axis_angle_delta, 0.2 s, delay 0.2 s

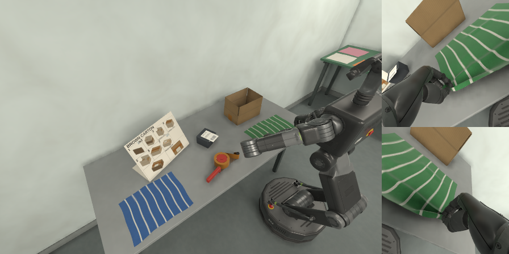R 291 -166 837, -1 0 -100, 100 0 -1, 0, tips 14 46 121, 17 58 125, 3 54 124, -12 51 122, -28 53 109. L 283 164 837, -1 1 -100, -100 0 1, 0, tips 18 -48 121, 30 -54 126, 4 -50 123, -12 -49 122, -28 -51 109. Base. Camera -254 1032 1876, 67 -33 -67, -50 -86 -8

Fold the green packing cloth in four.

right position: 2.0 0.0 2.8; rotation: 0.01 1.00 0.00 2.4; thumb: 0.5 2.5 -1.3; index: 0.3 -2.0 -0.8; middle: 0.1 -0.8 -0.4; ring: 0.0 -0.1 0.0; little: 0.0 -0.1 0.0
left position: 2.0 0.0 2.8; rotation: -0.01 1.00 0.01 2.7; thumb: 0.2 -2.4 -1.4; index: -1.0 1.9 -0.9; middle: 0.0 0.6 -0.3; ring: 0.0 0.1 0.0; little: 0.0 0.1 0.0
base: 0.0 0.0 0.0
